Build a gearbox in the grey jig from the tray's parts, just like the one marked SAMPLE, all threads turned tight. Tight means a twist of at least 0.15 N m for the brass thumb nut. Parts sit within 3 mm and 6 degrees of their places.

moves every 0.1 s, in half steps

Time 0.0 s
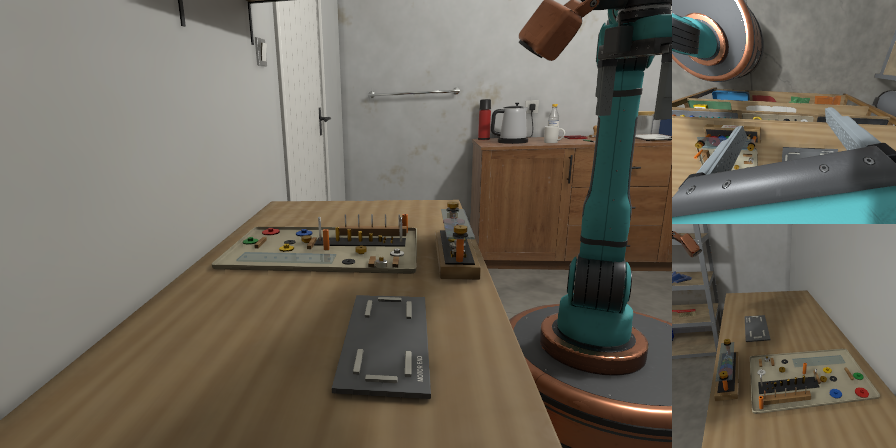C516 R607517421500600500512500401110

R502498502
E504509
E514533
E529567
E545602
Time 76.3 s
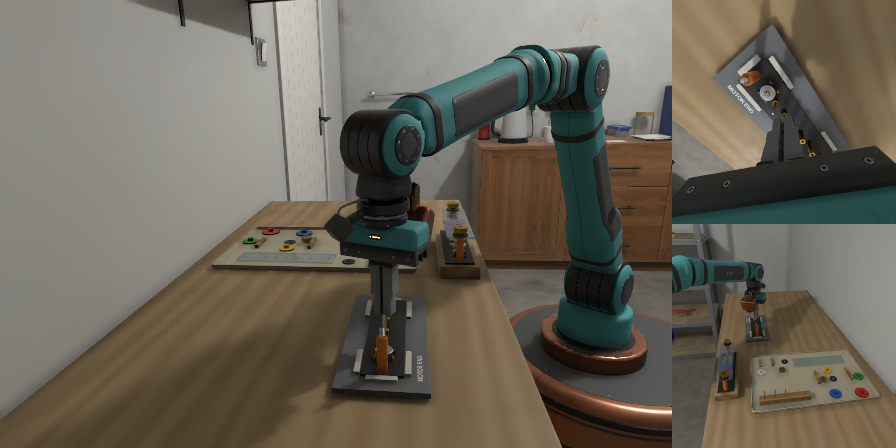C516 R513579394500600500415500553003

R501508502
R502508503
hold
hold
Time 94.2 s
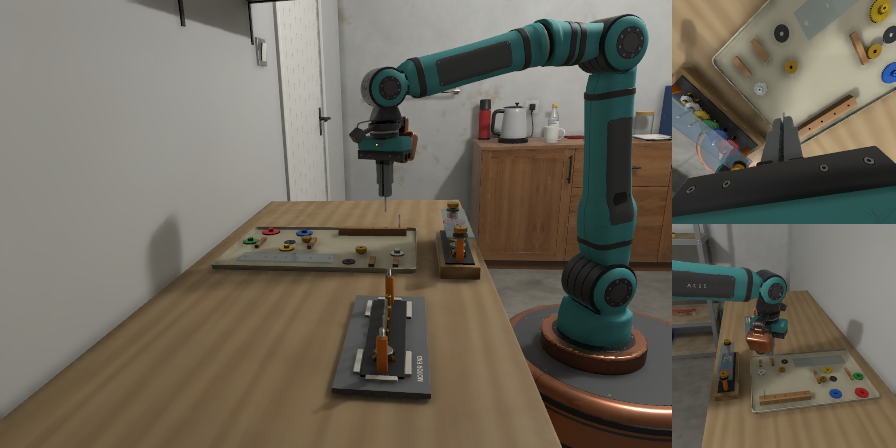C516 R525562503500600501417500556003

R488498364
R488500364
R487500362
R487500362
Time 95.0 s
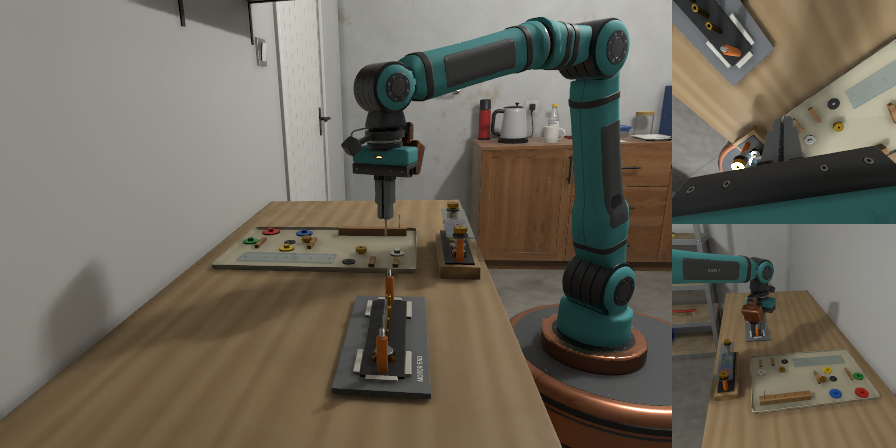C516 R520562454500600501417499556003

R489498365
R488500365
R488500365
R488500365
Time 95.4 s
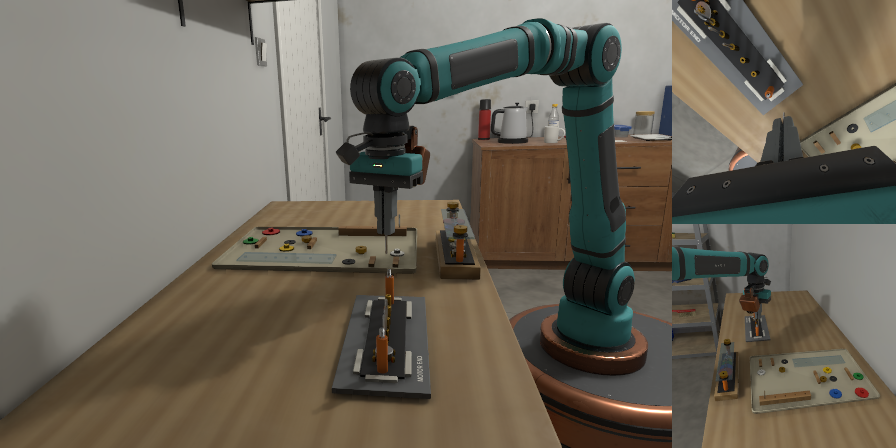C516 R517562430500600501417499556003

R490502369
R490518386
R491538409
R494552446
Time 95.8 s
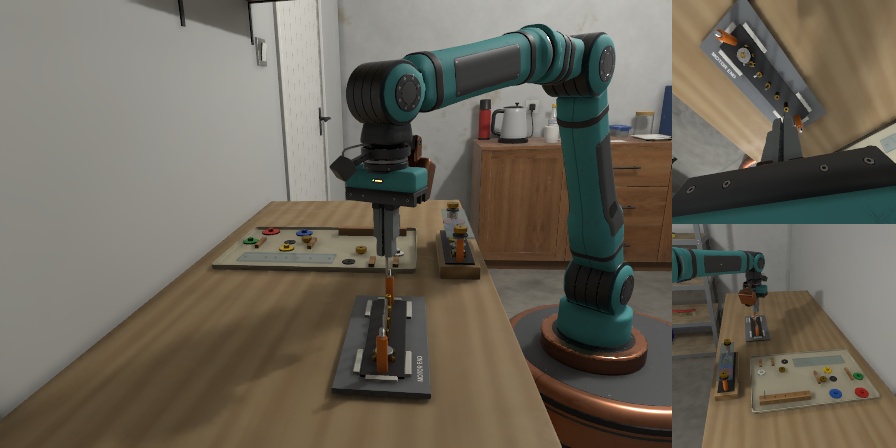C516 R515565410500600501417499556003

R500550476
R502534496
hold
hold
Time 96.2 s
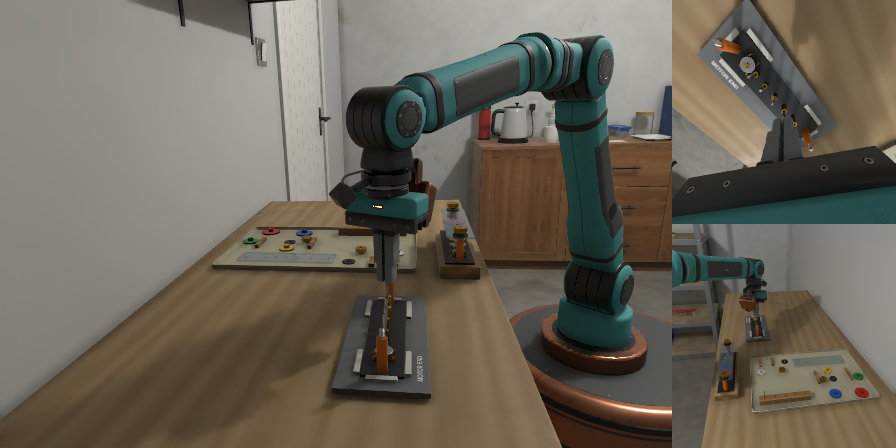C516 R515572406500600500417500556003

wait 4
R502496503
R502496506
hold
R502496503
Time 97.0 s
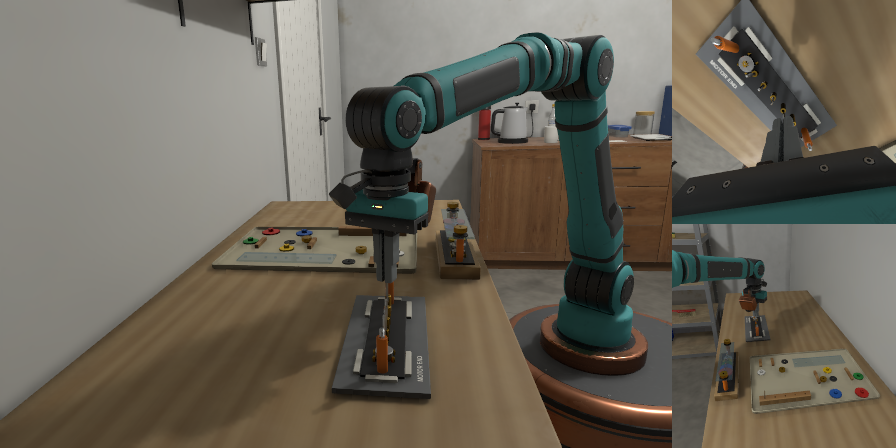C516 R515572407500600500417500556003

hold
hold
R501498502
R501502502
R502506499
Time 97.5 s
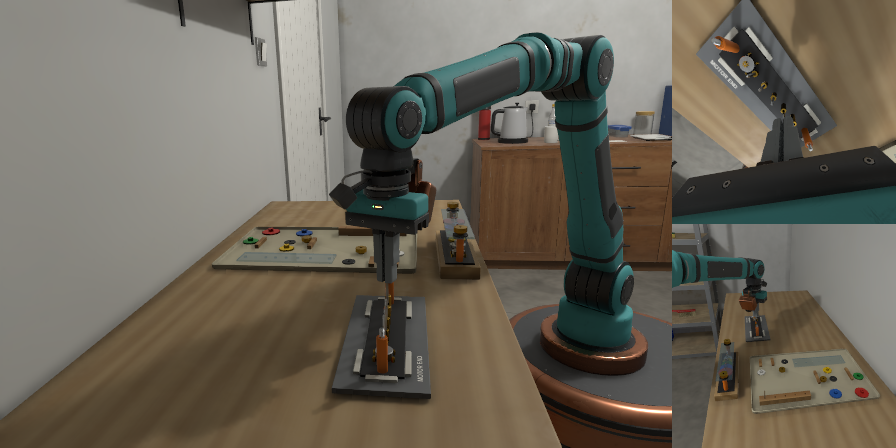C516 R515572407500600500417500556003

R503510501
R503510501
R501510502
R501510502
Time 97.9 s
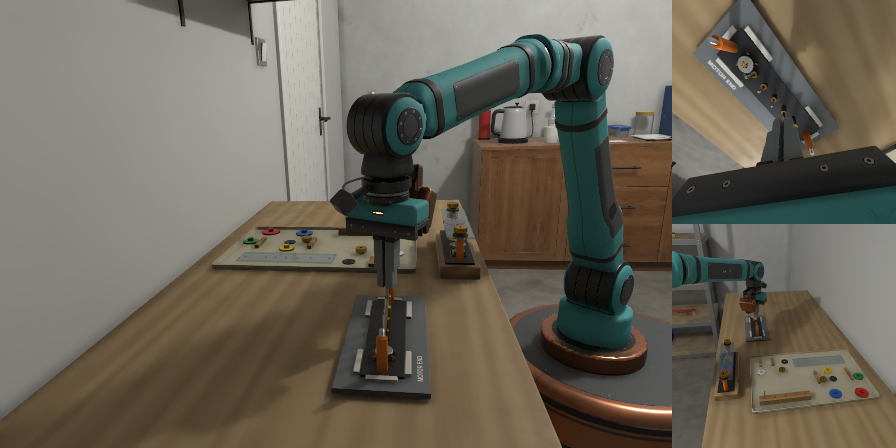C516 R515574406499600500417499556003

R501510502
R501510502
R501508502
R502508503
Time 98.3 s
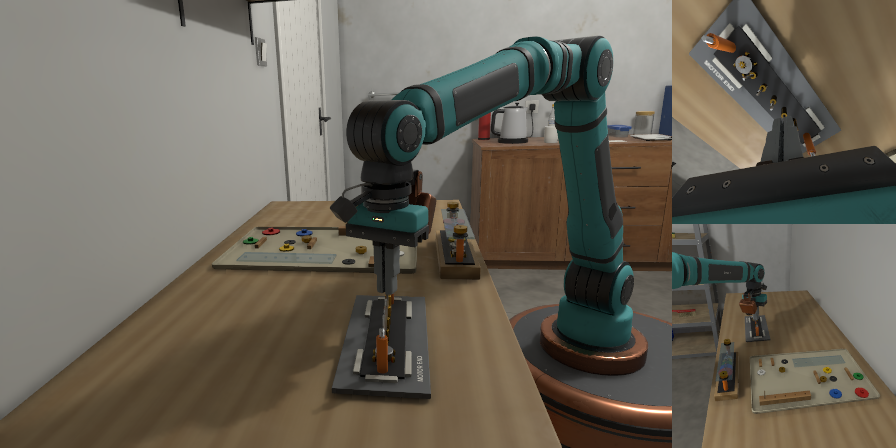C516 R515576406500600500417500556003

R502510503
R502510503
R501510502
R501510502
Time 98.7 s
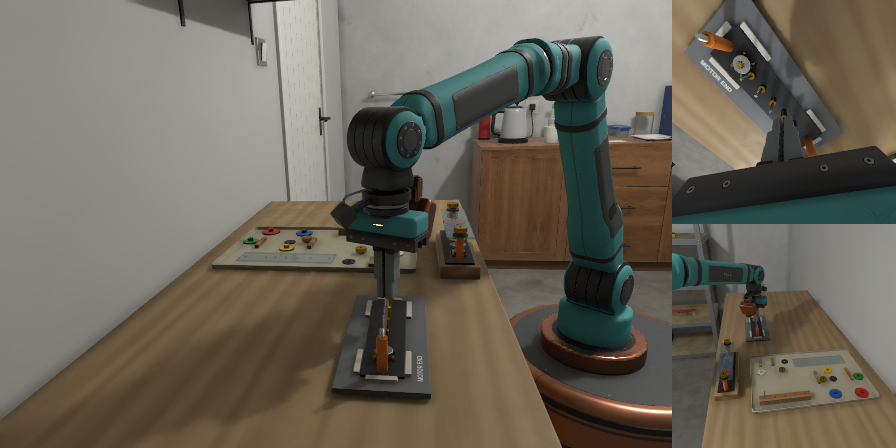C516 R515578406499600500417499556003

R501510502
R501508502
hold
hold
